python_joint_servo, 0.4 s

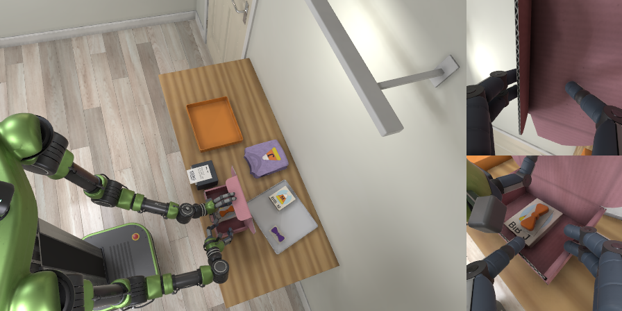R joints 6 13 73 64 -94 16, 618 -84 892, 59 60 -55, 72 -69 2, 49, tips 0 -34 145, 12 33 147, -12 33 147. L joints -28 11 67 -71 -28 79, 700 20 977, 94 0 35, 35 0 -94, 54, tips 0 36 146, 12 -35 147, -12 -35 147. Torso joints 692. Base. Camera 412 -317 2368, 23 35 -91, 94 -32 12
right.servo_j([0.097, 0.226, 1.275, 1.117, -1.640, 0.271])
right.gripper.move(0.049)
right.move_thumb(0.000, -0.034, 0.145)
right.move_index(0.012, 0.033, 0.147)
right.move_middle(-0.012, 0.033, 0.147)
left.servo_j([-0.481, 0.192, 1.167, -1.244, -0.481, 1.379])
left.gripper.move(0.054)
left.move_thumb(0.000, 0.036, 0.146)
left.move_index(0.012, -0.035, 0.147)
left.move_middle(-0.012, -0.035, 0.147)
torso.move(0.692)
base.move(0.000, 0.000, 0.000)

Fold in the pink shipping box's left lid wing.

right.servo_j([0.097, 0.232, 1.252, 1.119, -1.639, 0.278])
right.gripper.move(0.050)
right.move_index(0.012, 0.032, 0.147)
right.move_middle(-0.012, 0.034, 0.148)
left.servo_j([-0.479, 0.165, 1.305, -0.719, -0.636, 0.878])
left.gripper.move(0.037)
left.move_thumb(0.000, 0.034, 0.146)
left.move_index(0.012, -0.028, 0.146)
left.move_middle(-0.012, -0.028, 0.146)
